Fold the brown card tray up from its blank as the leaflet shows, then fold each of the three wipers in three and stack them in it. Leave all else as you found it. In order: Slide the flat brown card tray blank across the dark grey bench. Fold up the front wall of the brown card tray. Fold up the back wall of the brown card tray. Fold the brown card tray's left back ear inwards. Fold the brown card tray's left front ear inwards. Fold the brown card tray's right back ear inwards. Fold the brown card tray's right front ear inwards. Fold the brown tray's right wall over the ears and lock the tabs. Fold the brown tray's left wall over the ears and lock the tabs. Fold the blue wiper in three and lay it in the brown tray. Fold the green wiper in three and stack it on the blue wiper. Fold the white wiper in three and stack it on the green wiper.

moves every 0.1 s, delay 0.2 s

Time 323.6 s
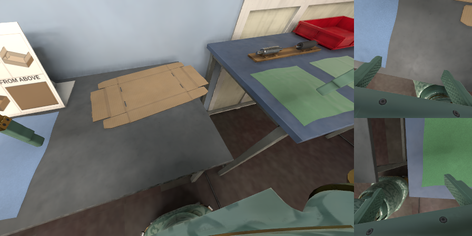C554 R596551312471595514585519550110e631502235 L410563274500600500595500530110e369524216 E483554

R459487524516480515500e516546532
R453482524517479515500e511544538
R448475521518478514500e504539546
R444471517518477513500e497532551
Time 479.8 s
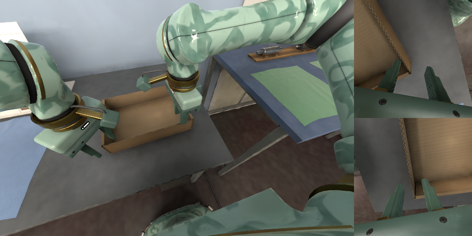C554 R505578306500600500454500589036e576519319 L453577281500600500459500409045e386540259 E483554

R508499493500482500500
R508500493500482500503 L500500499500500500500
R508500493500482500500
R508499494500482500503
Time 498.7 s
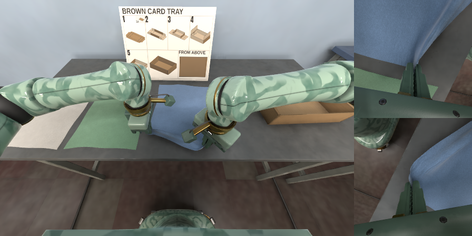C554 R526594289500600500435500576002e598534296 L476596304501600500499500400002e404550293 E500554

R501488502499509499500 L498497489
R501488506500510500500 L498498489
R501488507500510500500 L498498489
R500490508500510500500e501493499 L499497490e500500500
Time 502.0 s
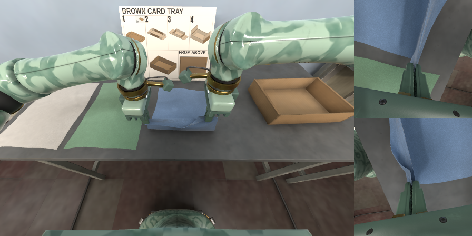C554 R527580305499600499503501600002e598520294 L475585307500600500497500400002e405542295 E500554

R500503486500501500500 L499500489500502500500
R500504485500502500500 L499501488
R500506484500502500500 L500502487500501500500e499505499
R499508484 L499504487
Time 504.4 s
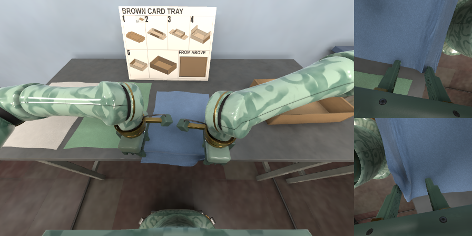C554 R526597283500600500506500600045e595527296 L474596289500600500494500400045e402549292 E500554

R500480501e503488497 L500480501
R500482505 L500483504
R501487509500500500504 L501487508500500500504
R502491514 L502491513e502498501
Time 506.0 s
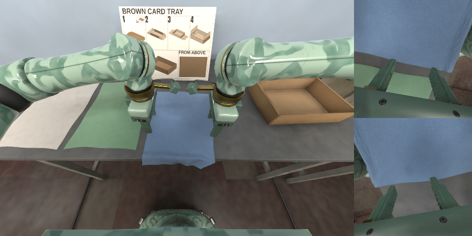C554 R532587304500600499506501600062e602524292 L479586307500600500494500400062e408543297 E500554

R500502497 L500502498
R499505495 L500506496
R498508494 L499508494
R498509493 L498509493
R498510491 L498510492e498512498
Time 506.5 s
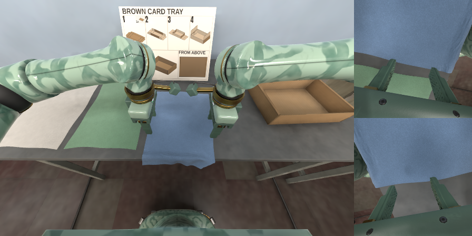C554 R532589303500600499506501600062e602526292 L479588306500600500494500400062e408544296 E500554

R499511491 L499510492
R499511492 L499510493500501500500
R499509493 L499510493
R498508493 L499508493
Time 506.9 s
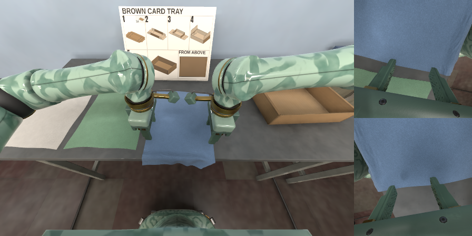C554 R531593299500600499506501600062e602528293 L478592303500600500494500400062e407548295 E500554

R498507494 L499507494
R499507496500501500500 L499507497
R500507499 L499507499
R501507500 L500507499
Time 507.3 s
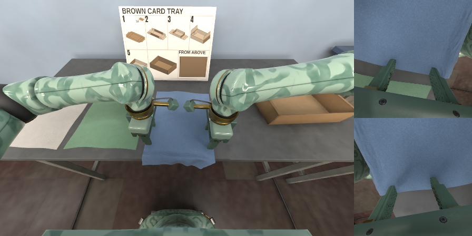C554 R530597297500600499506501600062e601530294 L478596300500600500494500400062e406551294 E500554

R500506500 L500506499
R500505499 L500505500
R500504499 L500504500
hold
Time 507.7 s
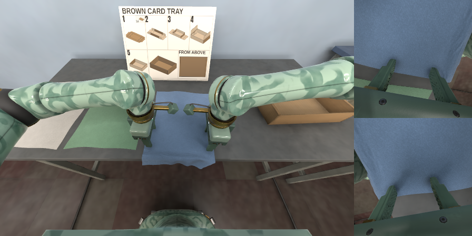C554 R530600297500600499507501600062e601532294 L477599300500600500494500400062e406553294 E500554

hold
R500503499500500500490 L500502500500500500490
R500503499500500500490 L500502499500500500490
hold
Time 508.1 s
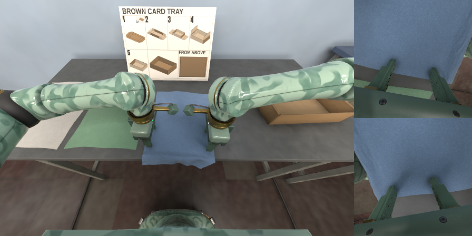C554 R530600297500600500507500600062e601533294 L477599301500600500494500400062e406554294 E500554

R500503500500500500504 L500502500499500500504
hold
L500502500500500500500
R500503500500500501490 L500502500500500500492
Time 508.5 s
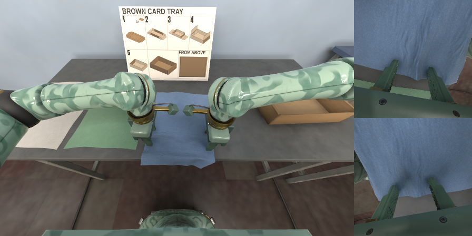C554 R530600297500600500507500600056e601533294 L478599301500600500494500400056e406554294 E500554

R500503500500500501490
R501503500500500500504
hold
R500503500500500500490 L500502499500500500495
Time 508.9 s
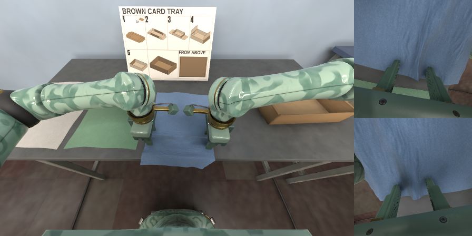C554 R530600297500600500507500600050e601533294 L478599301500600500494500400048e406554294 E500554

R500503500500500500490
hold
R501503500500500500504
R501503500500500500497 L500502500499500500494
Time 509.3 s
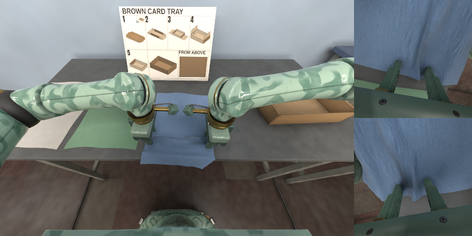C554 R530600297500600500507500600041e601533294 L478599300500600500494500400043e406554294 E500554

hold
hold
hold
R500503500500500500492 L500502500500500500494
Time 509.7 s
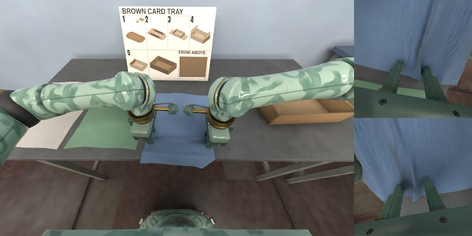C554 R530600297500600500507500600038e601533294 L478599301500600500494500400037e406554294 E500554

hold
hold
R500503500500500501495 L500502499500500500494
hold
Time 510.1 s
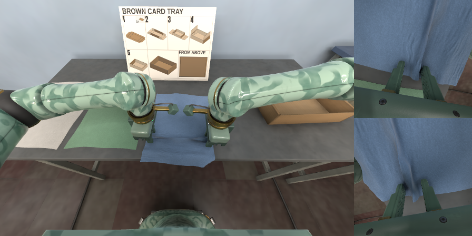C554 R530600297500600500507500600030e601532294 L478599301500600500494500400031e406554294 E500554

R500503500500500500500
R500503499500500500493 L499502500499500500494
hold
R501503500 L500502500
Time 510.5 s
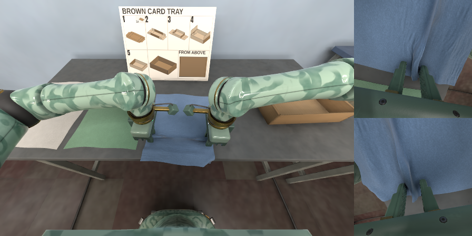C554 R530600297500600500507500600019e601533294 L478599300500600500494500400020e406554294 E500554

R501503500500500500495 L500502500500500500494
hold
R500503500500500500495 L500502499500500500495
hold
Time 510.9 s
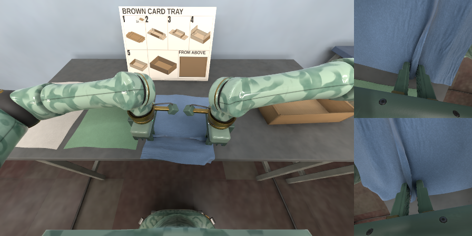C554 R530600297500600500507500600014e601533294 L478599301500600500494500400014e406554294 E500554

hold
R500503500500500500497 L500502500499500500495
hold
R500503500500500500504
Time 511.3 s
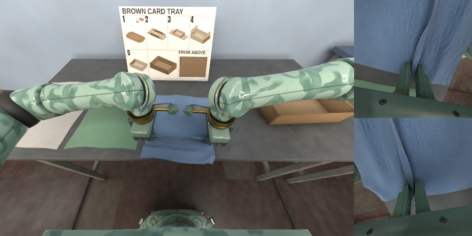C554 R530600297500600500507500600003e601533294 L478599301500600500494500400009e406554294 E500554

R500503500500500500495 L500502499500500500495
L499502499500500500495
hold
L500502500
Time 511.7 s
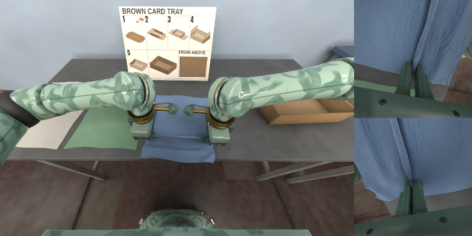C554 R530600297500600500507500600002e601532294 L478599300500600500494500400009e406554294 E500554

hold
hold
R500497500 L500496500
R500491501 L500490500
R500485502 L500485501
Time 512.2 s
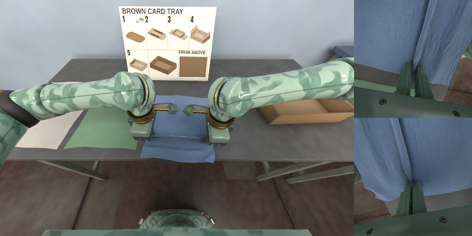C554 R530600297500600500507500600002e601532294 L478599300500600500494500400009e406553294 E500554

R500482502501500500500 L500483503501500500500
R500481506502499500500 L500482506502500500500
R500481509503499500500 L500481508503500500500e501488502
R500480511503500500500 L500480510504499500500e501488502
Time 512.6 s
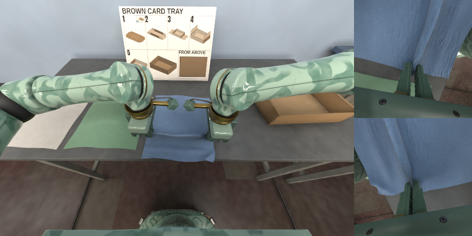C554 R530593298500600501506499600002e601527293 L478593302500600501494501400008e406547295 E500554

R501479511504500499500 L499478510504499500500e501485502
R501478512504499499500 L499477511504500500500
R500477512504499500500 L500477511504500500500
R500476513505499500500 L500476512504499500500
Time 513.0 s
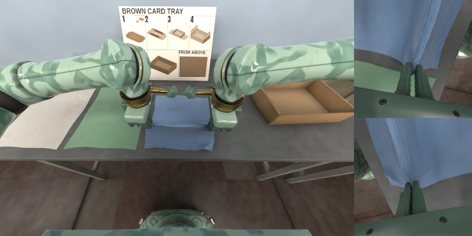C554 R530584303500600506506494600002e601521292 L477583306501600506495506400008e406540296 E500554

R500476513505499499500 L499475512504499500500
R499474513504499499500 L499474512505499500500
R499474513504499500500 L499474512505499500500
R499473514504499500500 L499473511504499500500
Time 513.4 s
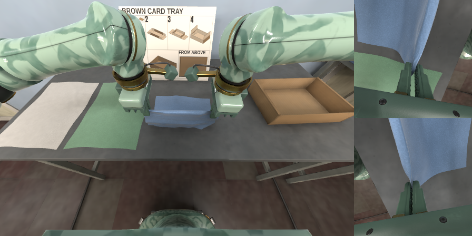C554 R530574309501599513504487599002e601514290 L477572312501599513496513401008e407532296 E500554

R499473513504499500500 L499473511503498500500e502484499
R498473513504499500500 L498473511504498500500e503485499
R498473513504499500500 L498473511504499500500
R498473513504499500500 L498472511504499500500
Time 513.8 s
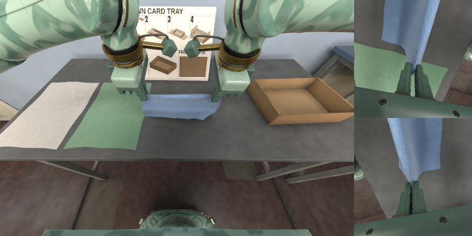C554 R530562315500598518502482598002e599508289 L476561317500598518498518402008e407524295 E500554

R499473513504499500500 L499472510504499500500
R499474512504498500500 L499473510504499500500
R499474512504498500500 L498474510503498500500
R498474509504499500500 L498474507503498500500
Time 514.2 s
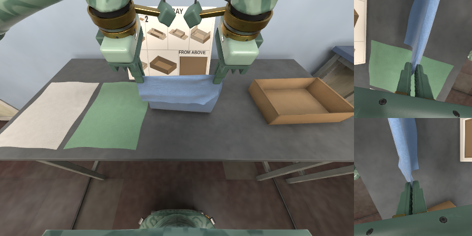C554 R529550321500597524501476597002e598503287 L476548322500597524500524403008e409516294 E500554

R498475505503499500500 L499475502503499500500
R499474502503499500500 L499475500503499500500e502487496
R499475501503499500500e495491497 L498476499503499500500
R498477501 L498477499502499500500
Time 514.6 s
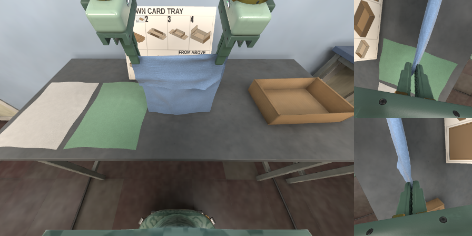C554 R529538325499596528498472596002e596498286 L475537324500596529502529404008e410509292 E500554

R498479501502499500500 L499478499502499500500
R499479500 L499480498502499500500
R499481500502499500500 L499482498502499500500
R499484500502499500500 L499484499502499500500e502484492
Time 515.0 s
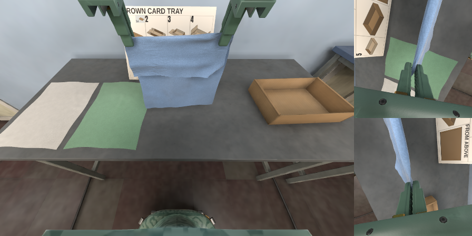C554 R528528326499595531497469595002e593494284 L474527324499595532503532405008e411502289 E500554

R499487500502499500500 L499486499e501484491
R500491500 L499491499
L500497499
hold
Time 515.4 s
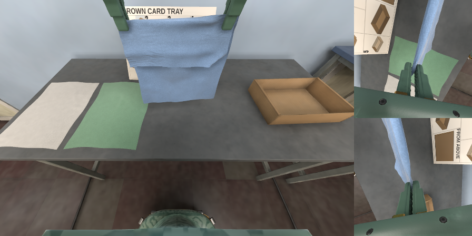C554 R527522326498594534496466594002e592492283 L474521324499594534504534406008e411497287 E500554

R500500499
hold
hold
hold
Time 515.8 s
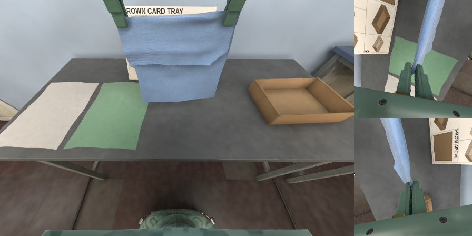C554 R527522326498594534496466594002e592492283 L474520323499594534504534406008e411497286 E500554

hold
hold
hold
hold
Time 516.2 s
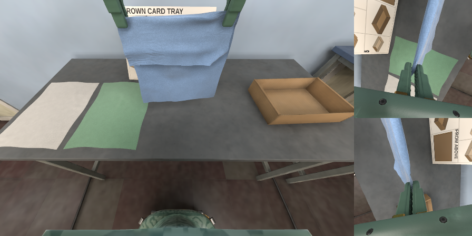C554 R527522326498594534496466594002e592492283 L474520323499594534504534406008e411497286 E500554

L500498500
L500496500
L500495499
L500496499
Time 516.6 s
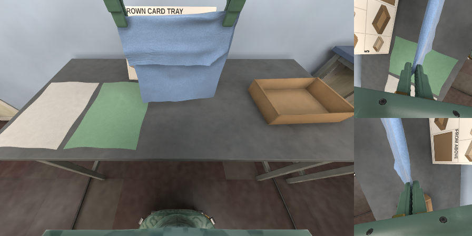C554 R528522326498594534496466594002e592492283 L474520324499594534504534406008e411497286 E500554

L500497499
hold
hold
hold
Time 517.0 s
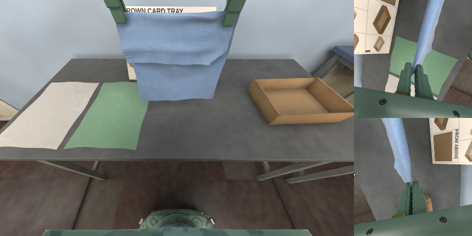C554 R527522326498594534496466594002e592492283 L474519324499594534504534406008e411496286 E500554

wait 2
B500499500
B500493500
B500485500
B500478501
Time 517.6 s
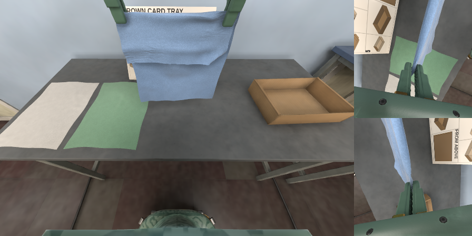C554 R528522326498594534496466594002e594492283 L474519324499594534504534406008e412496286 E500554

B500471501
B500464501
B500457501
B500452501
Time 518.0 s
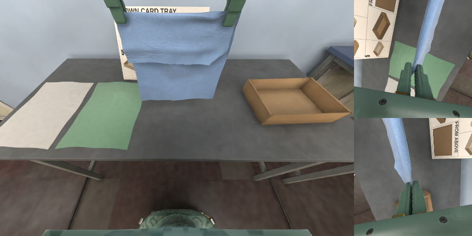C554 R528522326498594534496466594002e595492283 L474519324499594534504534406008e414496286 E500554

B500446501
B500442501
B500438501
B500435501
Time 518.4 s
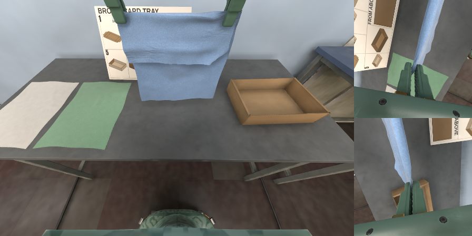C554 R528522326498594534496466594002e596492283 L474519324499594534504534406008e415496286 E500554

B500434501
B500434501
B500434502
B500435502
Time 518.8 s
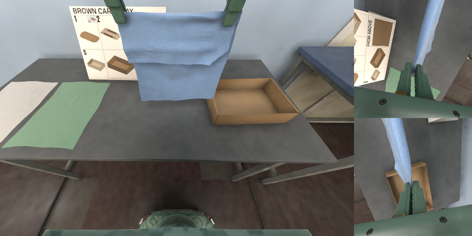C554 R527522326498594534496466594002e596492283 L474519324499594534504534406008e415496286 E500554

B500437501
B500440501
B500443501
B500448501
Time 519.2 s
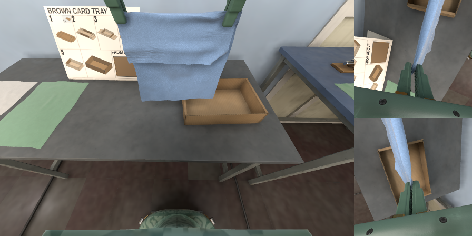C554 R527522326498594534496466594002e596492283 L474519324499594534504534406008e414496286 E500554

B500454501
B500460501
B500466501
B500473500
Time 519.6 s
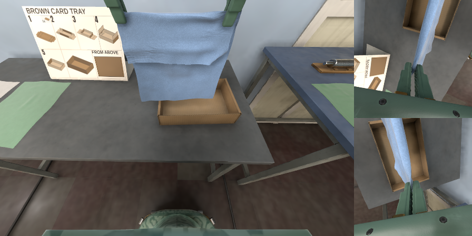C554 R527522326498594534496466594002e594492283 L474519324499594534504534406008e413496286 E500554

B500481500
B500488501
hold
hold
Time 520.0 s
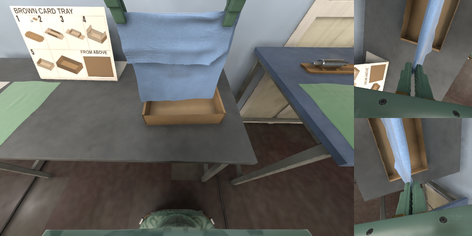C554 R527522326498594534496466594002e593492283 L474519324499594534504534406008e411496286 E500554

hold
hold
hold
hold
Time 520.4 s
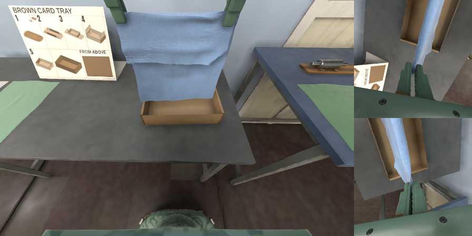C554 R527522326498594534496466594002e593492283 L474519324499594534504534406008e411496286 E500554

hold
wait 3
R503500498 L503500499
R506500497 L505501498500501500500
R508500497500501500500 L507501498
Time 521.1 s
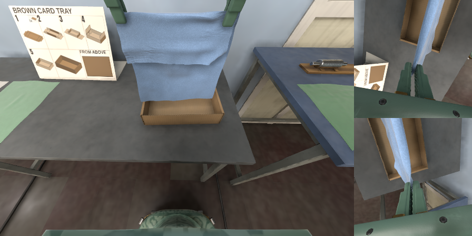C554 R528522326498594534496466594002e593492282 L474519324499594534504534406008e412496286 E500554

R508500497 L508501498500501500500
R507501497500501500500 L507501498
R506501497 L506500498
R504500498500501500500 L504500499
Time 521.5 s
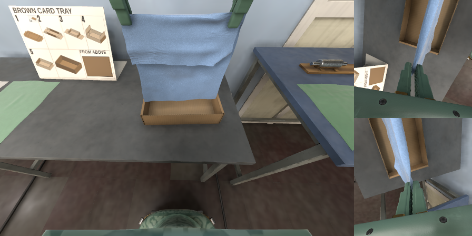C554 R531522325498594534497466594002e596492281 L477519323499594534503534406008e414496287 E500554

hold
hold
R499500500 L499500499
R500504499 L500504499
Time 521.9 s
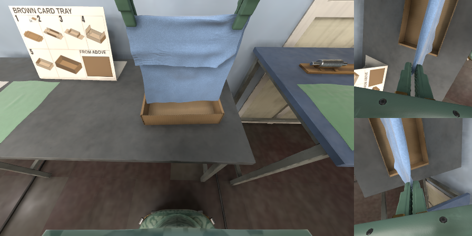C554 R532522324499594534498466594002e597492281 L479520323499594534503534406008e415496287 E500554

R500509499 L500508499
R500512499 L500511499
R500512499 L500513499
R500514499 L500515498
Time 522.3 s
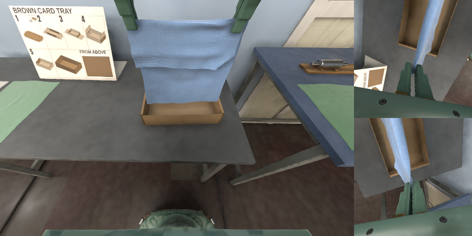C554 R532525324499594534498466594002e598494282 L479522323499594534503534406008e414498288 E500554

R500516499 L500516498
R500517499 L500517499
R500517499 L500518499
R500518499 L500518499
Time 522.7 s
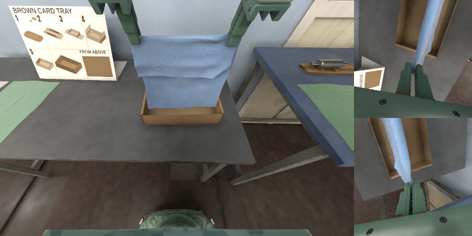C554 R532532324499594534498466594002e599498283 L479529323499594534503534406008e412502290 E500554

R500519501499500500500 L500519501499501500500e497516507
R500519504498500500500 L500519503498501500500e499518507
R499519507498500500500 L500519507498500500500
R499517509498500500500 L500517510498500500500
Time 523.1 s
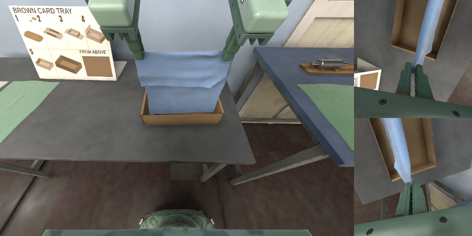C554 R532540325499594533498467594002e600502285 L479538323500594533502533406008e411508292 E500554

R500516513498500500500 L500517512498500500500
R500515516498500500500 L500516515498500500500
R499515516498500500500 L499515516498500500500
R499514515 L499514515498500500500
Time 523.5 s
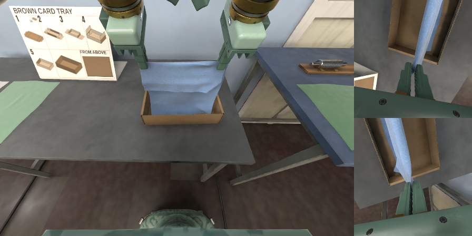C554 R532549330499596529498471596002e599508289 L479546328499596529502529404008e412515295 E500554

R499515516499500500500 L500515515498500500500
R500515515498500500500 L500515515498500500500
R500514515498499500500 L500515516498500500500
R499514515498500500500 L500514515
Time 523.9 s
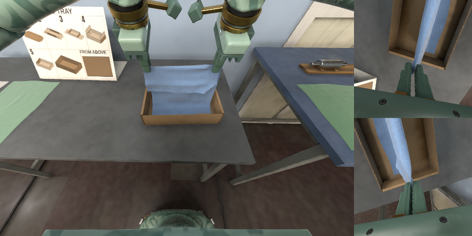C554 R532556337499597526498474597002e596513293 L479553336499597526502526403008e414522298 E500554

R499515515498500500500 L499514514499500500500
R499514513 L499514513498500499500
R500513513499500500500 L500514513498500499500e506516504
R500513512498500500500 L500513512499500500500e507515504
